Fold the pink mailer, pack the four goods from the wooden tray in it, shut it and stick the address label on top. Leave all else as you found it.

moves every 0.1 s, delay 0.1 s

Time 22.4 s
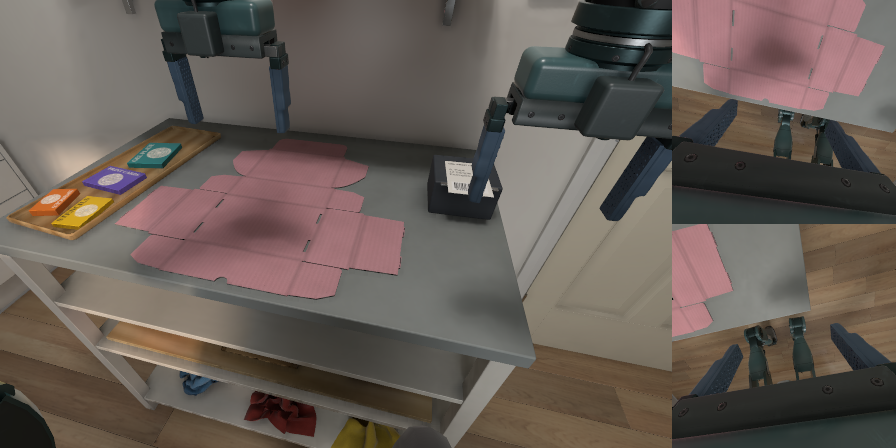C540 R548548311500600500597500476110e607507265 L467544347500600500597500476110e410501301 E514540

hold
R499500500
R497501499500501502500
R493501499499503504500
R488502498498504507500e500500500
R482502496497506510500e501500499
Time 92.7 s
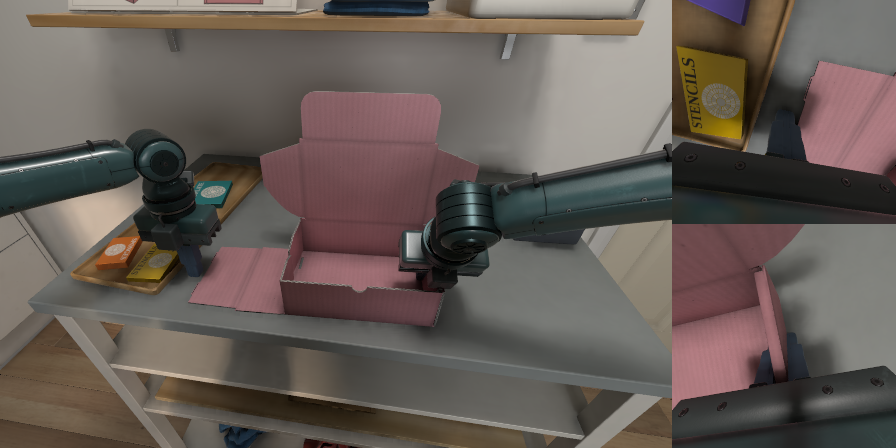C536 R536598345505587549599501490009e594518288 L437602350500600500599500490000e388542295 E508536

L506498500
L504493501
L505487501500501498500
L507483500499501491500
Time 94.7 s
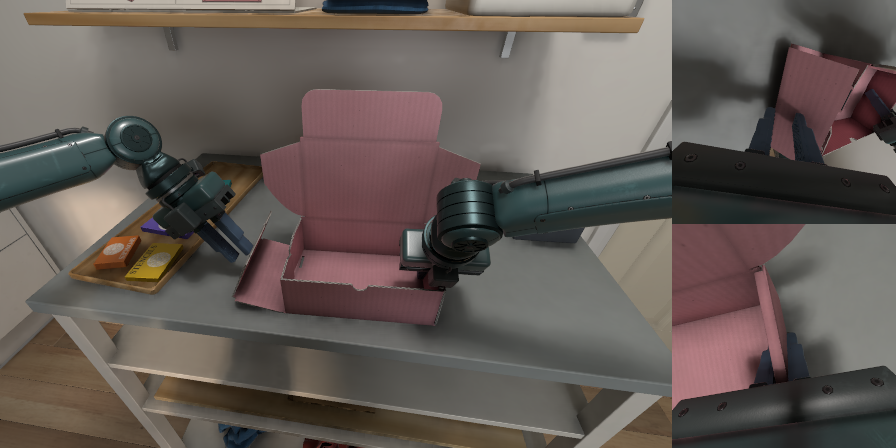C536 R536597345505587549599500489009e594518287 L460589347555583494583445491027e385545292 E508536

L514490499499500497520
L515493499499500498500
L515496499500501498520e505496505
L515500499
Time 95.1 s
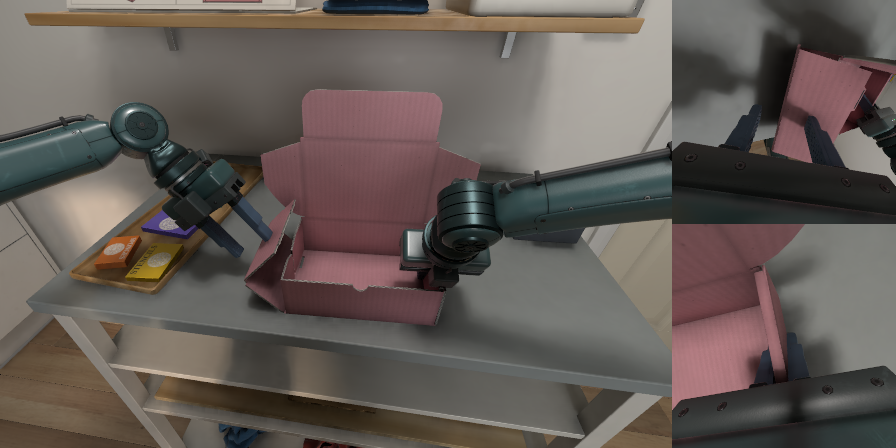C536 R536598345505587549599500490009e594518287 L466584347558581494581442492056e386544294 E508536

L515503499500500500512
L519505499
L523505498500500502500
L523504498500500505500
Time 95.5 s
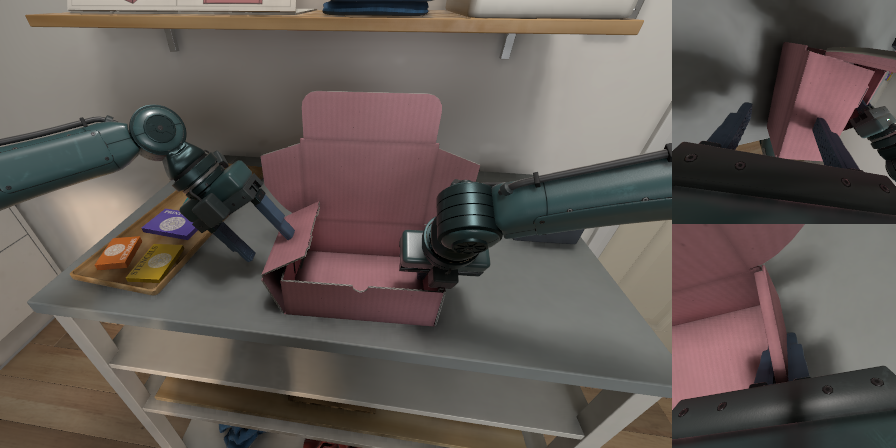C536 R536598345505587549599500490009e594518287 L474584346559581494580441491077e389544296 E508536

L521502499501500507487
L518501500503500510500
L514503501505500512482
L509507503509499515500e518483511
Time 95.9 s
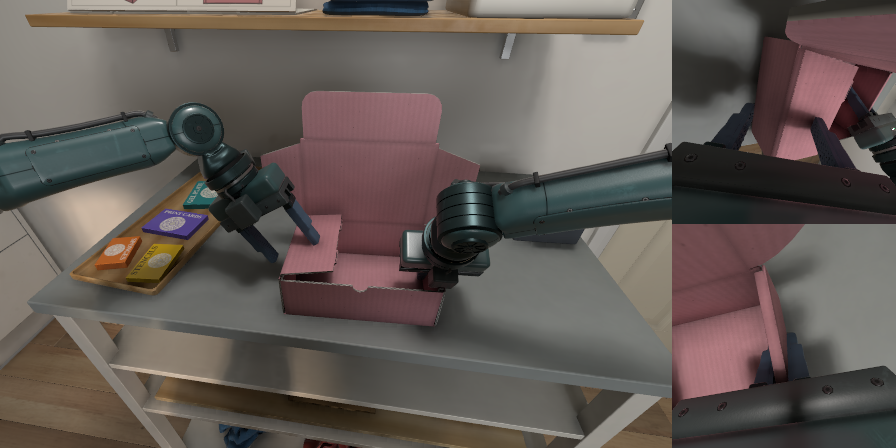C536 R536598345505587549599500490009e594518287 L483585345550586496586449490067e396541302 E508536

L505512504512499516503
L502515506514498516500
L499517507515497515500
L497517507515497513496
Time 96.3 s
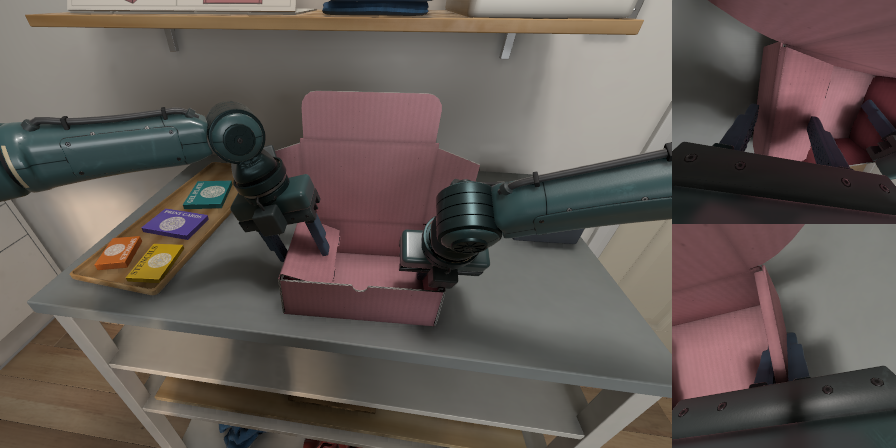C536 R536598345505587549599500490009e594518287 L486588346532594509594469486061e403535307 E508536

L496516507514496512487
L494515507514496511500
R500509501 L493512507513496509486
L492506506511497505500
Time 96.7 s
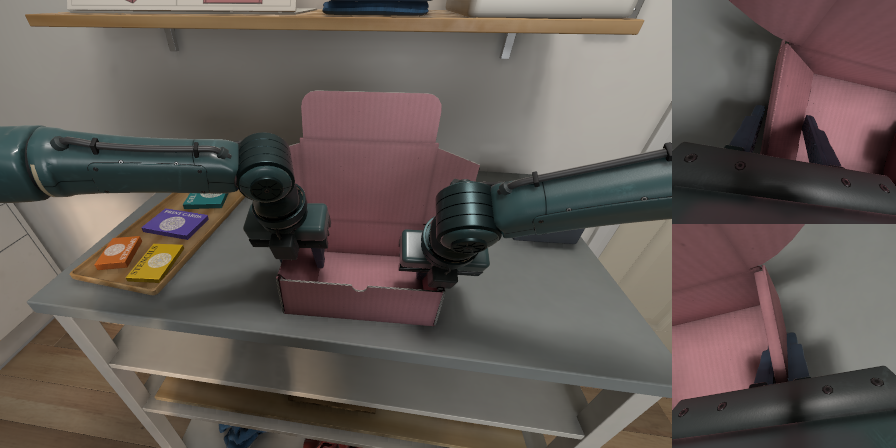C536 R536598345505587549599500489009e594518287 L484595349510593534599494487048e408532309 E508536

L492501506509499501481
L491498505507500500500
L492497504505500500479
L494496504503499500500
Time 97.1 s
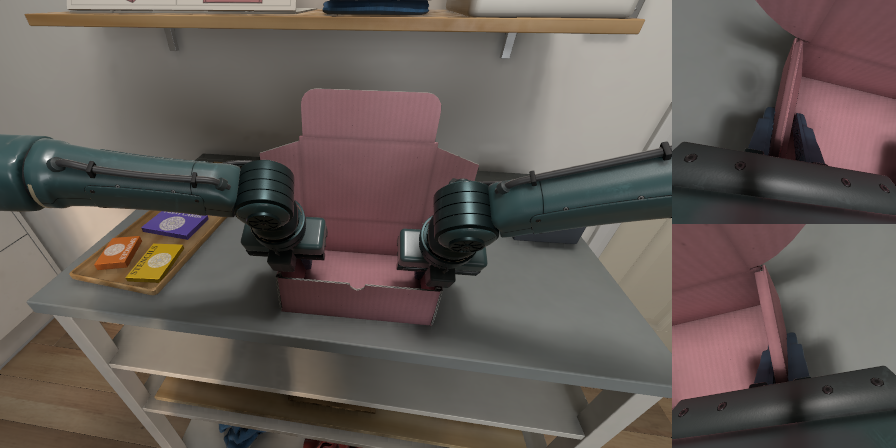C536 R535598345504587549599501489009e593518287 L482596350506588547599499488022e407533308 E508536

L497496503e498494498
L499496502
hold
L499502502
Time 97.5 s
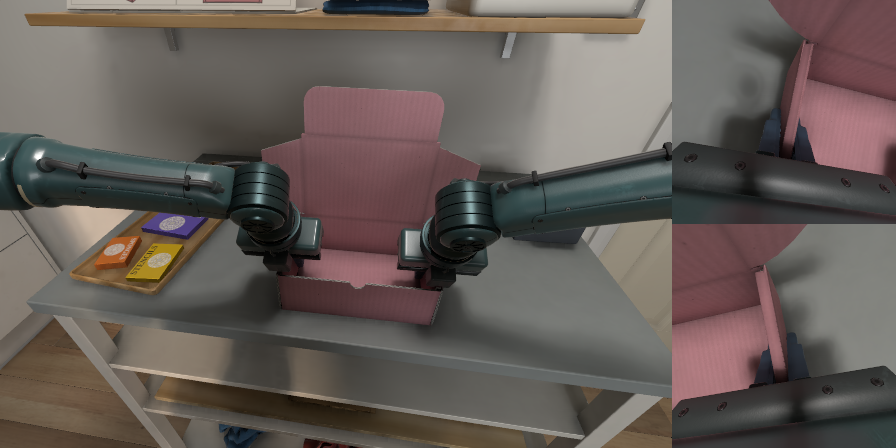C536 R535598345504587549599502489009e594518287 L481595350506587549599500489010e407531308 E508536

L499508502
L499513502
L500515501
L500521501
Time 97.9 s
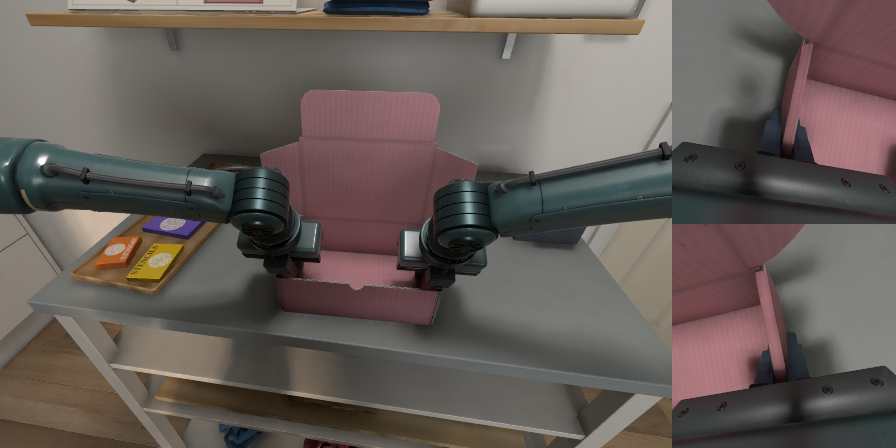C536 R535598345505587549599501489009e593518288 L481597351506587550599499489009e407533308 E508536

L500526501
L500526500
L500525500
hold
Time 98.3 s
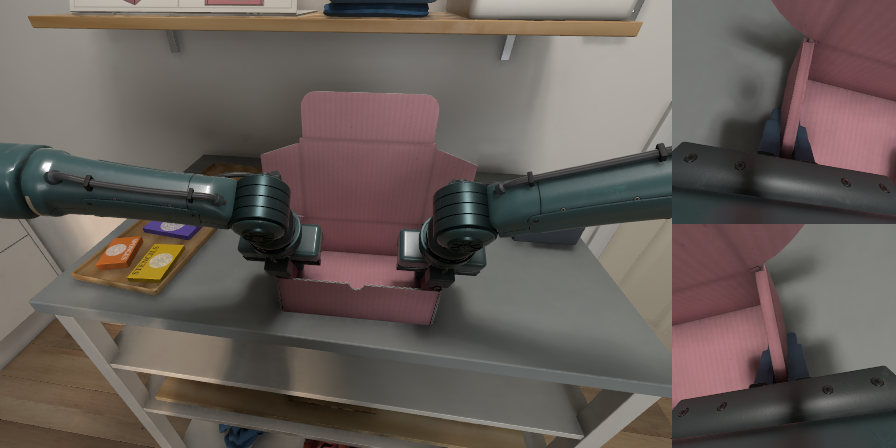C536 R535598346505587549599501489009e593519289 L481598351506586551599500489009e407534309 E508536

hold
L500523501
hold
hold
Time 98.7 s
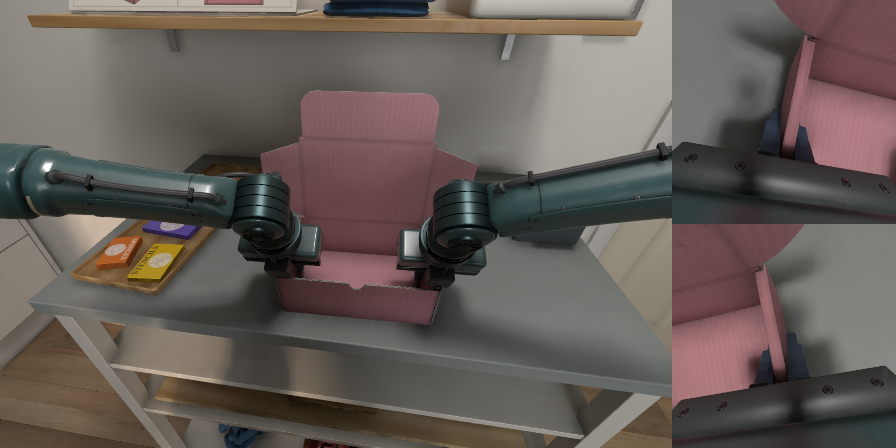C536 R535598346505587549599501489009e593518288 L481598351506586550599499489009e407534309 E508536

R502503501501499499523 L500511501499500500523
R501496502 L500499500
R501482501500499499500 L500482498498500500500e499488497
R500469496498500500500 L500467494497500500500
